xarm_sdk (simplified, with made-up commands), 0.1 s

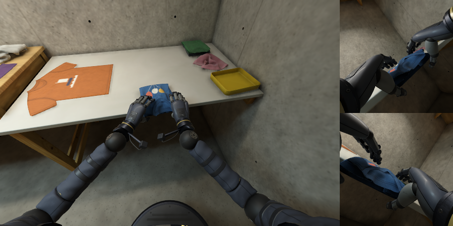R 594 -14 6, 80 16 -58, 56 12 82, 84, tips 15 -3 124, 21 96 125, 4 97 125, -12 97 122, -27 95 107. L 566 97 5, 74 -34 -58, -53 24 -82, 85, tips 15 3 125, 21 -97 126, 4 -97 125, -13 -97 122, -28 -98 106. Base. Head 0 49. Camera 129 0 477, 66 0 -75, 0 -100 0
right.set_servo_cartesian([594.2, -14.3, 5.6, 125.2, 0.1, 101.5])
right.set_gripper_position(747)
right.move_thumb(14.6, -2.9, 123.9)
right.move_index(21.4, 96.3, 125.2)
right.move_middle(3.8, 96.6, 124.9)
right.move_ring(-12.2, 96.8, 121.9)
right.move_little(-27.1, 94.7, 107.1)
left.set_servo_cartesian([565.9, 96.6, 5.4, -125.3, -0.2, -114.6])
left.set_gripper_position(750)
left.move_thumb(14.7, 3.0, 124.6)
left.move_index(21.0, -96.6, 125.5)
left.move_middle(3.8, -96.9, 125.4)
left.move_ring(-12.9, -97.4, 121.9)
left.move_little(-28.0, -97.7, 105.7)
base.move(0.0, 0.0, 0.0)
head.move(0.0, 48.7)

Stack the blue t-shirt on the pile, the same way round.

right.set_servo_cartesian([598.3, -13.2, 7.5, 125.2, 0.1, 101.5])
right.move_thumb(14.7, -2.2, 123.9)
right.move_index(21.3, 95.7, 125.1)
right.move_middle(3.8, 96.8, 124.9)
right.move_ring(-12.2, 96.4, 121.8)
right.move_little(-27.7, 97.5, 105.7)
left.set_servo_cartesian([570.0, 96.7, 7.3, -125.3, -0.1, -114.6])
left.set_gripper_position(751)
left.move_thumb(14.7, 2.9, 124.6)
left.move_index(21.0, -96.9, 125.5)
left.move_middle(3.9, -96.4, 125.3)
left.move_ring(-12.9, -97.6, 121.9)
left.move_little(-27.9, -98.2, 106.2)
